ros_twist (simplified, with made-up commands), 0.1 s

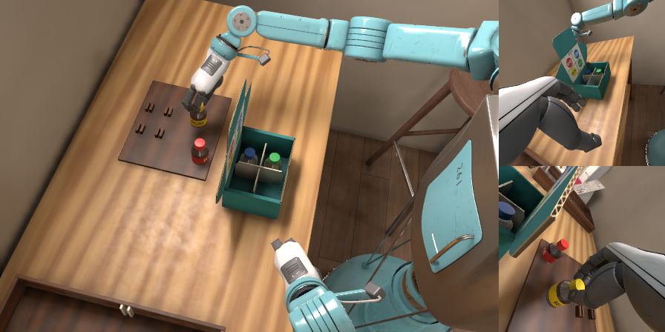R 662 -250 92, 21 9 -97, 45 87 18, 18, tips 15 30 124, 21 62 126, 4 63 125. L 394 156 203, -26 -22 -94, -65 76 0, 57, tips 15 -11 125, 21 -83 126, 4 -83 125. Base. Camera 506 438 997, 1 -51 -86, -99 -15 7

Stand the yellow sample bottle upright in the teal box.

right_twist: {linear: {x: -0.099, y: -0.088, z: 0.174}, angular: {x: 0.00, y: 0.00, z: -0.09}}
right_gripper: {position: 0.003}
right_thumb: {thumb_x: 0.000, thumb_y: 0.000, thumb_z: 0.000}
right_index: {index_x: 0.000, index_y: 0.000, index_z: 0.000}
right_middle: {middle_x: 0.000, middle_y: 0.000, middle_z: 0.000}
left_twist: {linear: {x: 0.000, y: 0.000, z: 0.000}, angular: {x: 0.00, y: 0.00, z: 0.00}}
left_gripper: {position: 0.057}
left_thumb: {thumb_x: 0.000, thumb_y: 0.000, thumb_z: 0.000}
left_index: {index_x: 0.000, index_y: 0.000, index_z: 0.000}
left_middle: {middle_x: 0.000, middle_y: 0.000, middle_z: 0.000}
cmd_vel: {linear: {x: 0.000, y: 0.000}, angular: {z: 0.00}}
